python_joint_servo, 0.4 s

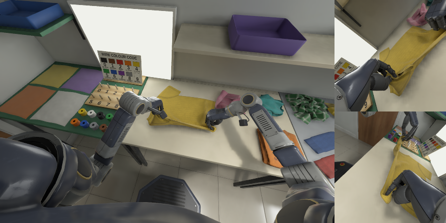R joints 47 51 -74 73 86 -84 -62, 458 -155 806, -20 2 -98, 10 100 0, 0, tips 2 54 116, 20 37 117, 7 46 63, -10 43 56, -22 42 51. L joints 49 21 -65 119 15 -90 11, 440 137 881, 0 0 -100, -97 26 0, 0, tips 16 -58 117, 29 -53 124, 4 -59 126, -12 -51 121, -28 -54 109. Torso joints 561. Base. Head 11 55. Camera 104 14 1411, 56 11 -82, 20 -98 0
right.servo_j([0.816, 0.893, -1.296, 1.272, 1.509, -1.465, -1.087])
right.gripper.move(0.000)
right.move_thumb(0.002, 0.054, 0.116)
right.move_index(0.020, 0.037, 0.117)
right.move_middle(0.007, 0.046, 0.063)
right.move_ring(-0.010, 0.043, 0.056)
right.move_little(-0.022, 0.042, 0.051)
left.servo_j([0.857, 0.372, -1.133, 2.078, 0.268, -1.568, 0.195])
left.gripper.move(0.000)
left.move_thumb(0.016, -0.058, 0.117)
left.move_index(0.029, -0.053, 0.124)
left.move_middle(0.004, -0.059, 0.126)
left.move_ring(-0.012, -0.051, 0.121)
left.move_little(-0.028, -0.054, 0.109)
torso.move(0.561)
base.move(0.000, 0.000, 0.000)
head.move(0.197, 0.958)

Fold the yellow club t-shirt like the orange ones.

right.servo_j([0.663, 0.969, -1.250, 1.028, 1.611, -1.585, -1.156])
right.move_thumb(0.019, 0.077, 0.103)
right.move_index(0.023, 0.020, 0.103)
left.servo_j([0.655, 0.545, -1.030, 1.871, 0.314, -1.572, 0.366])
left.move_thumb(0.020, -0.078, 0.103)
left.move_index(0.020, -0.036, 0.115)
left.move_middle(0.005, -0.045, 0.119)
left.move_ring(-0.012, -0.052, 0.121)
